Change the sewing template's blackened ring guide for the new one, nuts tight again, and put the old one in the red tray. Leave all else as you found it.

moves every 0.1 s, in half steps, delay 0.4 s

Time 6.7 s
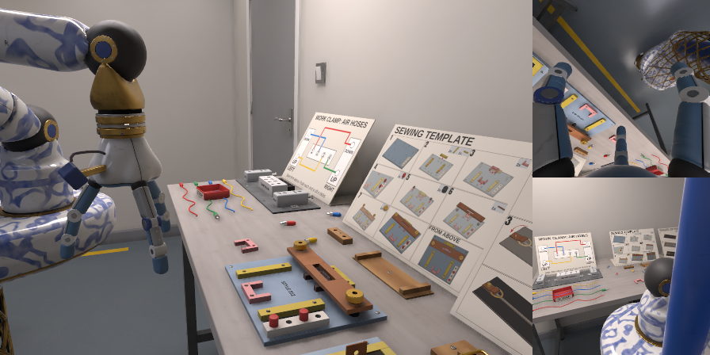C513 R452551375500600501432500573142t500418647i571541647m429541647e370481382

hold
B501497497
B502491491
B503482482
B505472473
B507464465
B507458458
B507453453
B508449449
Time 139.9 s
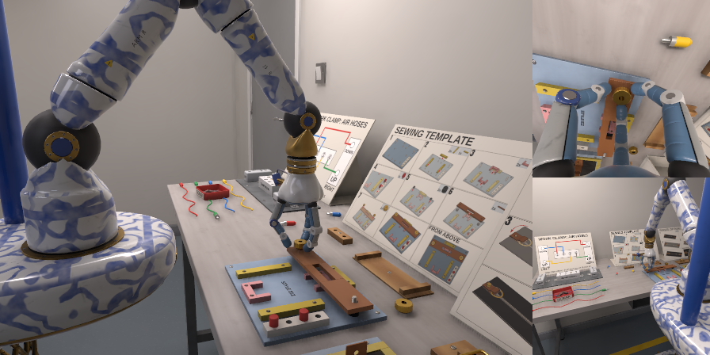C513 R515577440500600500600500503035t500475646i521512646m478513647e462454426

R500500500500384500500
R500500500500386500500
R500500500500386500500
R500498500500384500500
R500498500502386501500
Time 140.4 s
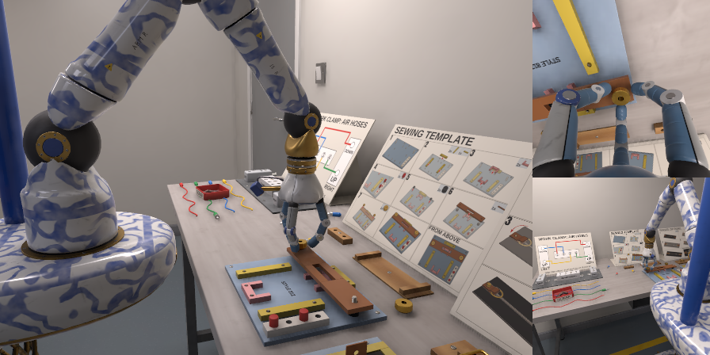C513 R514577440500600500543500590035t500475646i522512646m478513647e465454418

R500500500502386501500e509508472
R500502500500386500500
R500500500500388500500t500502500i498499500m503499500
R500498500500404500500t500505500i497498500m505497500
R498500499500426500500i497498500
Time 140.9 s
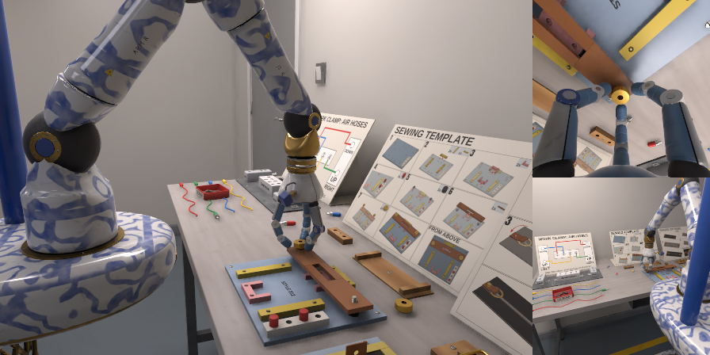C513 R514577440500600500432499573035t500475646i522512646m478513647e468455409

R500500500500460500500t500505500i496498500m504497500
R500500500502486501500t500499500i496498500
Rt500504498i496498498m505497497
Rt500508496i491494495m511494494
R500500500500506500500t500514494i486491492m517491491
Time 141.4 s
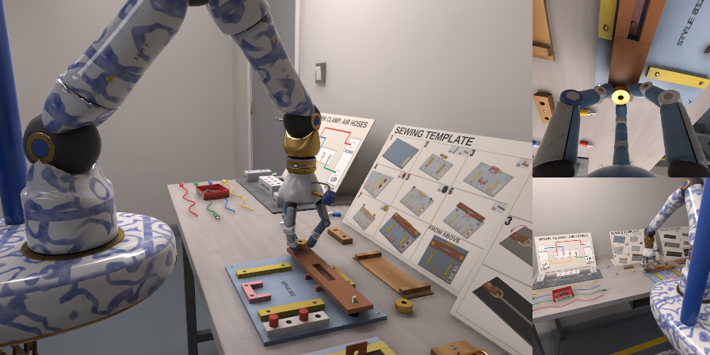C513 R514577440500600500400500495027t500479647i519511646m482510647e471458402

R500498500498530499500m515492492
R500498500500558497500t500512495
R498498499501586498500t500510496i489493494m511493494
R498498499500606500500t500511495i487493493m512491493
R498498499499614502500i486492492m513491492
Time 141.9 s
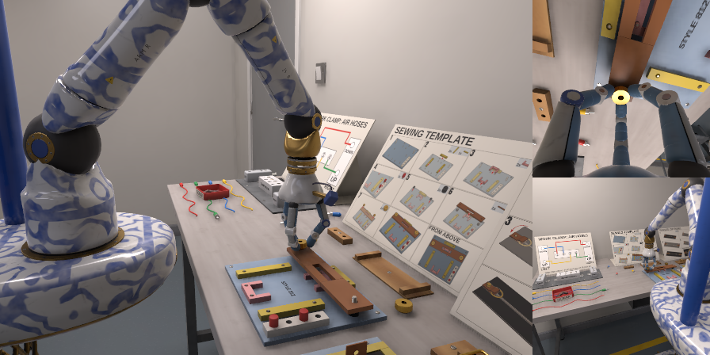C513 R514577440500600500400500497022t500480646i517510646m485509646e471458401

R498498499500616500500
R498498499500616500500i487492493
R498498499500616500500
R498498499500616500500
R497498498499614502500
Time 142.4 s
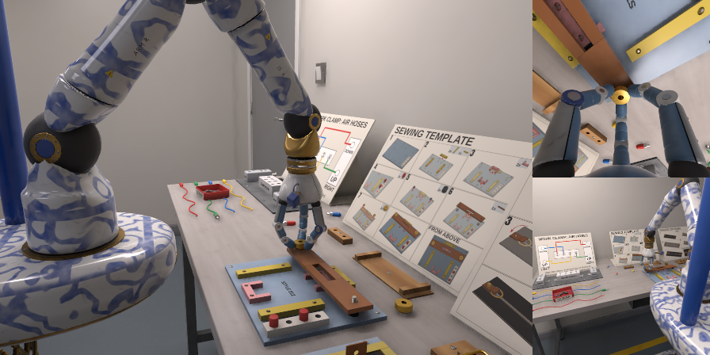C513 R515577440500600500436500577022t500480646i517509645m485509646e468456408

R496498499499614502500
R496498499500614500500
R496498499500616500500
R497498500500616500500
R497498500500614500500
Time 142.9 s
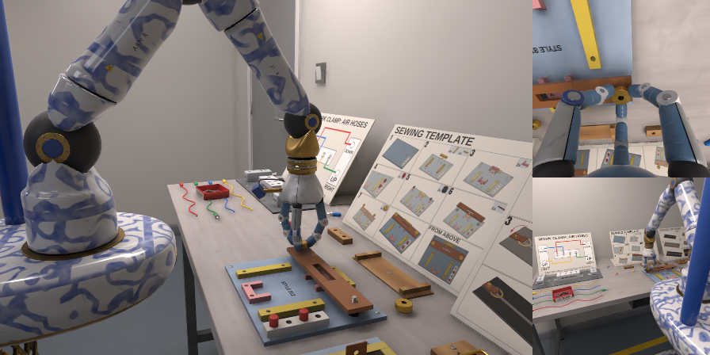C513 R515578440500600500538500592022t500481646i516510645m485509646e465454417

R497498500500614500500
R497498500500614500500m514489492
R497498500500616500500
R497498500500616500500
R496498502500616500500
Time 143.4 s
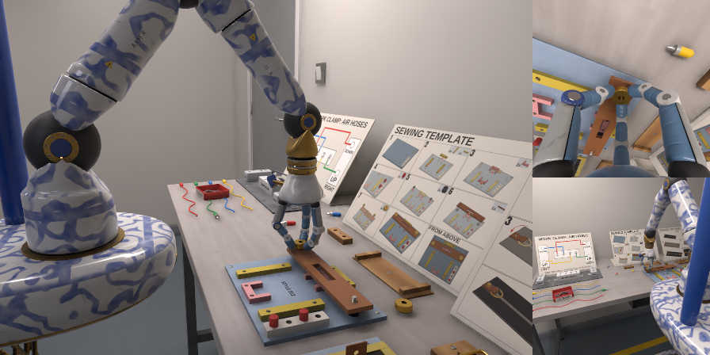C513 R515578440500600501600500508022t500481646i517510645m485510646e462454425

R498498503500614500500
R499498502500614500500
R499498502498614499500
R499498502498616499500
R499498502500616500500
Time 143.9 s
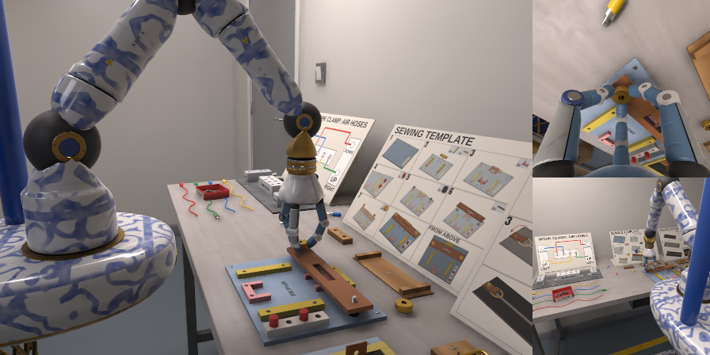C513 R515578440500600501553500415022t500481646i517510646m485509646e460455434

R500498500500612500500
R500498500500594500500m512490492
R500498500500574500500t500509497i489493495m509492495
R500498500500544500500t500503499i496498499m503497499
R500498500498512499500t500499500i501500500m500501500
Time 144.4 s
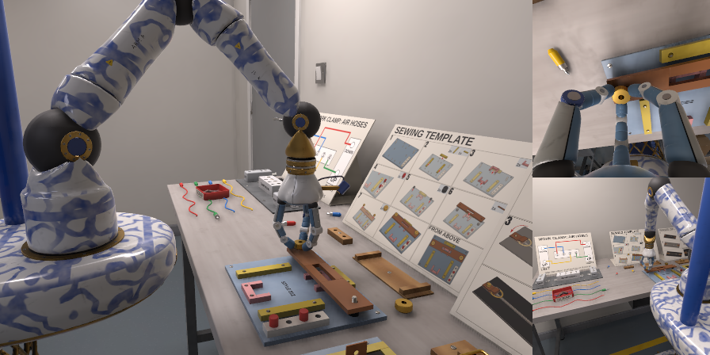C513 R514578440500600500459500409022t500481646i517510646m485509646e456458444

R500498500500474500500i501501500m499501500
R500498500500442500500t500498499i501501499m499501499
R500500500500414500500t500498499i502501499m498501499
R500500500499394502500t500497500
R500500500499384502500t500499500
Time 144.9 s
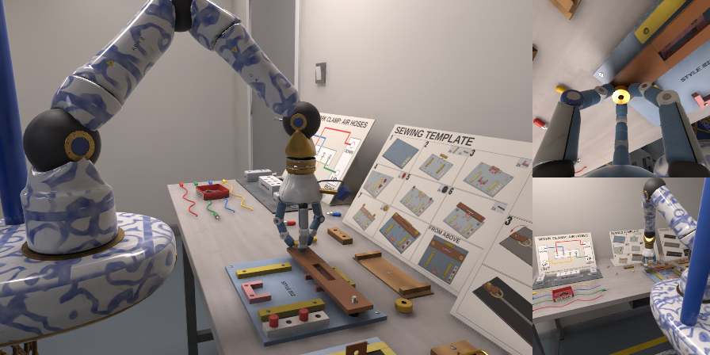C513 R514578440500600500419500442025t500479646i519510646m484510647e455460449

R501500498500384500500m497502500
R498498499502386501500t500499501i501500501m497502501
R498498499502384501500i501501501m497501501
R500500500502386501500
R500500500500386500500t500499500
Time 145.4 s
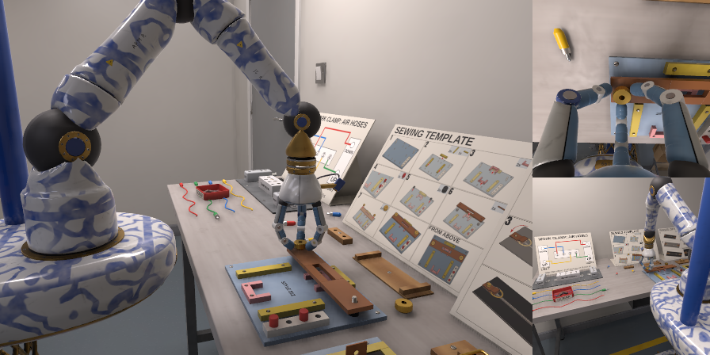C513 R514578440500600500485500401030t500476646i520512645m482511646e457457442

R500500500500386500500
R500500500502386501500m499501500
R500500500502386501500
R501498498500384500500
R500498500499384502500
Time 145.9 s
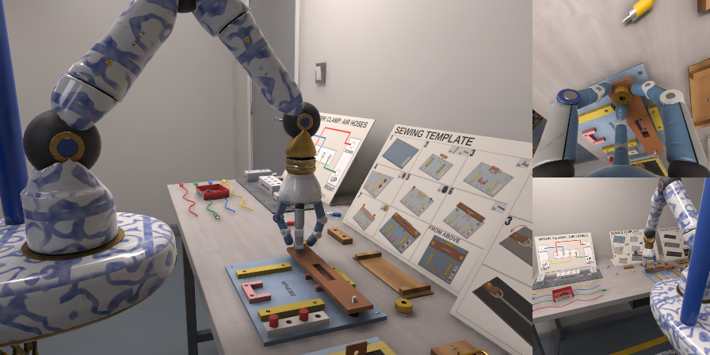C513 R514578440501600500587499450034t500475647i521512646m479512646e460455432

R500500500499386502500
R500502500502386501500
R500500500502384501500
R500500500500384500500
R500500500500384500500
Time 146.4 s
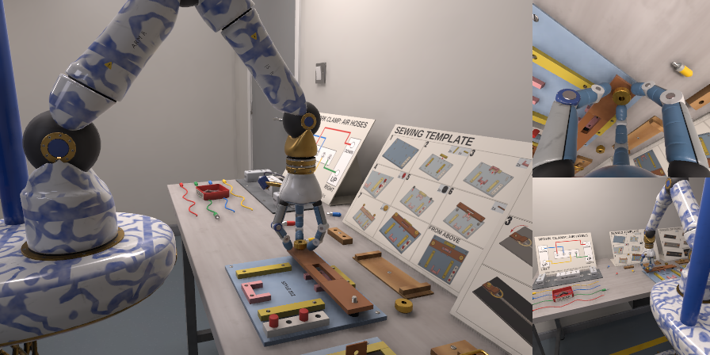C513 R514577440500600500584500554035t500475647i521512646m478513647e463454423

R500500500500386500500e509502474
R500498500500386500500
R500500500500384500500
R500500500500384500500
R500500500500386500500
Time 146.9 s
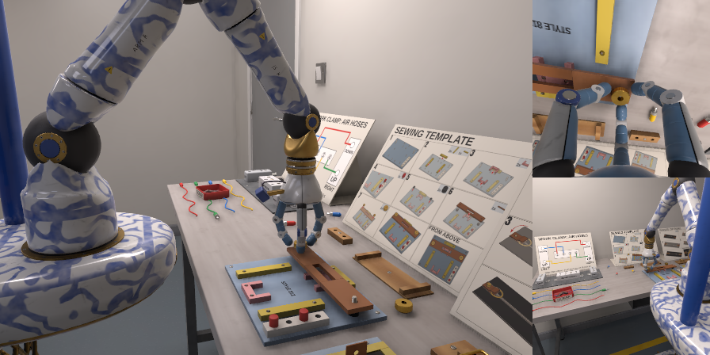C513 R515578440500600500490500600035t500475647i521512646m478513647e466455414

R498500499500390500500t500503500i498499500m502498500
R500500500500404500500t500505500i496498500m504497500
R500500500500426500500
R500498500500460500500t500505500i496498500m504498500
Rt500501500i499499500m502499500
